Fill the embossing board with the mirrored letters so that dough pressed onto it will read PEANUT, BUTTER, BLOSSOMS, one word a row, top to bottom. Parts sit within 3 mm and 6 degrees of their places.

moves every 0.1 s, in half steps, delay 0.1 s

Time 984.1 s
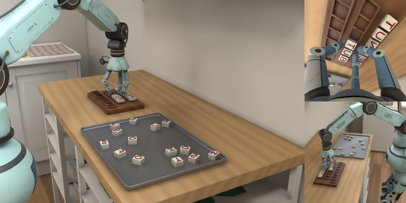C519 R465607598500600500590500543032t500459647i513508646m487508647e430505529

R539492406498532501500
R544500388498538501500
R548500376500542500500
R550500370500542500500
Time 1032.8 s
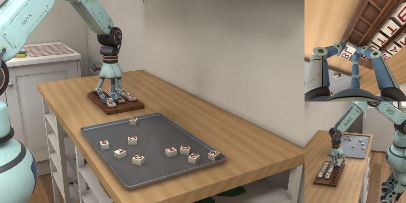C519 R459611582500600500587500549020t500465646i509505647m492505647e428494521

R500506500
hold
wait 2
Rt500494500i503501500m497501500
hold
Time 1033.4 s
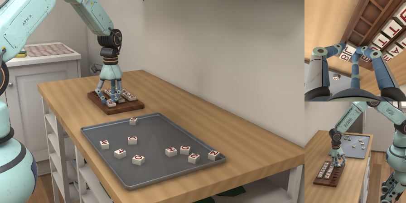C519 R459612582500600500587500549021t500465646i509505647m492505647e428495522

Rt500493500m497502500
Ri503502500m498502500
Rt500499500m497502500
Rt500501500
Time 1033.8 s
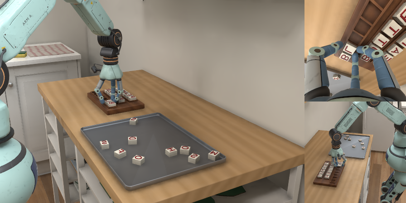C519 R459612582500600500587500549030t500457646i512506646m489507646e428495521

hold
hold
hold
R503484501
R503470498
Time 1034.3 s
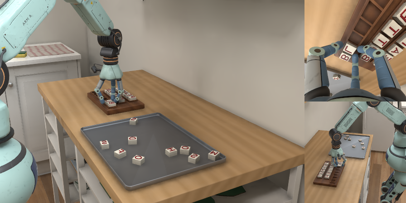C519 R459612581500600500587500549032t500458646i513507646m487508646e428495521

R508464478500506500500
R515464453500512500500
R524478423500518500500
R530492399500524500500
